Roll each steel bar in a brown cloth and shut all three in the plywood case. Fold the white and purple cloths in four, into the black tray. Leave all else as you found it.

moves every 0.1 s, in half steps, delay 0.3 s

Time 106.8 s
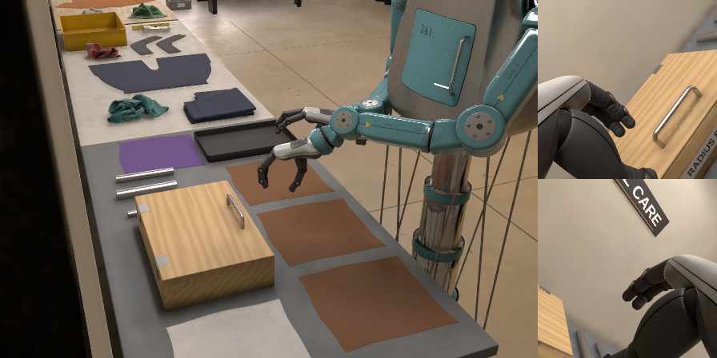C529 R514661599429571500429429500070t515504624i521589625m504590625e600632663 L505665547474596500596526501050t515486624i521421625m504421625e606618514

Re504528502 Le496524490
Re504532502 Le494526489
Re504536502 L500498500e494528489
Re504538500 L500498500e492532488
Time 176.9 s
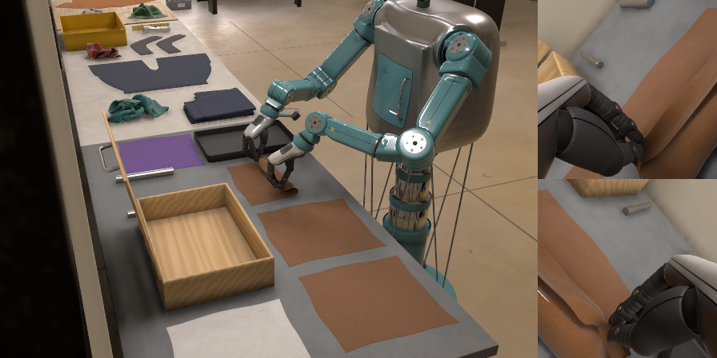C529 R489708669499600499415498447000t515537625i522550626m505549626e547672744 L507708623497600500599503514000t515458623i521446625m504450623e596664589

R486506496 L485508494
R488506497 L489508495
R493504497e494494500 L491506496
Rt505537481i496475487 L494504498t505470484
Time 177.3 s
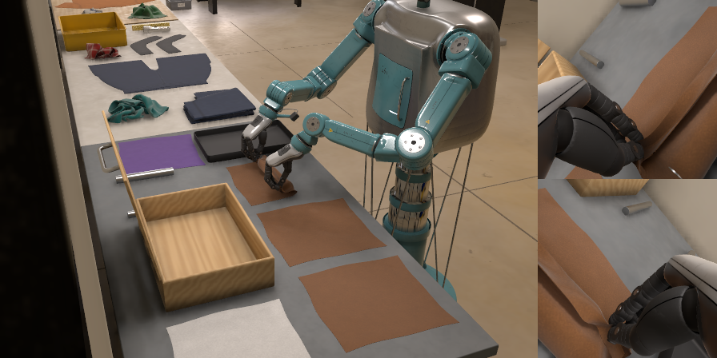C529 R487709668499600499415498447000t515537625i522550626m505549626e546672743 L506709623498600499599502514000t515458623i521446625m504450623e595664590

Rt503528487i497483492m500493495 Lt503478490i498515493m501503498
Rt501510496i499499498m500504498 Lt501496498i499502498m501495501
Rt500496499i499510500m500512500 Lt501509501i501493500m500489502
Rt500494500i499515501m500512500 Lt501511502i502492501m500489503
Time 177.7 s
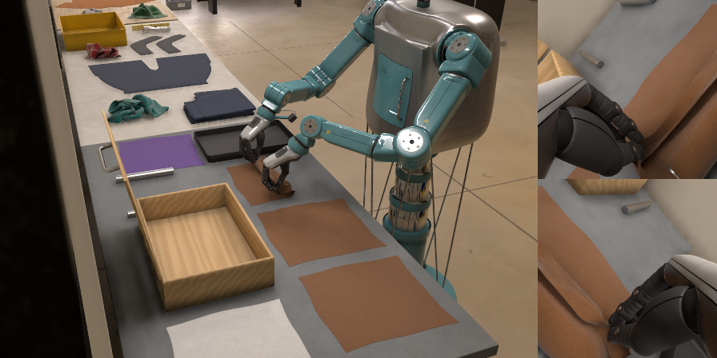C529 R486710668499600499415498447000t515537625i522550626m504549626e545671743 L504710622497600500599503514000t515458623i521446625m504450623e594664591

Rt500492500i499512499m500510500 Lt501512502i501492501m500492501
Rt500495501i500505500m500503500 Lt500506501i500497501m500497501
Rt500499500i500499499 Lt500501500
Rt500498500i500501500m500501500 Lt500502500i500499500m500498500
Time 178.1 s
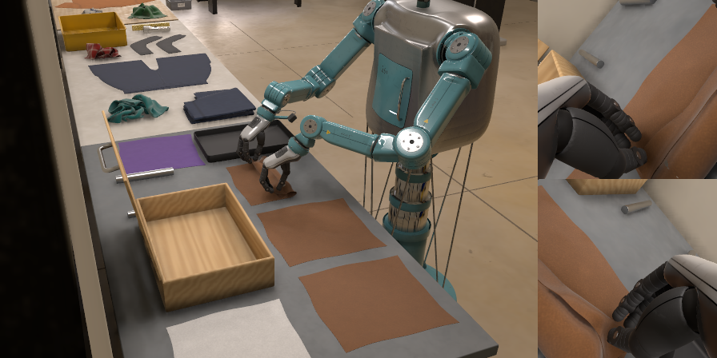C529 R486710668498600499415498447012t515534624i521561626m504561625e545671743 L504710622497600499599503514012t515466624i521439625m504439625e594664591

R498500499t500498500i500501500 L498500499
R496500498t500497500i500503500m500503500 L496500498i500498500
R494500498t500497500i500503500m500503500 L494500500t500503500i500497500m500497500
R494500498t500497500m500503500 L494500500m500498500
R493500497t500496500i500504500m500504500 L493500497t500505500i500495500m500496500
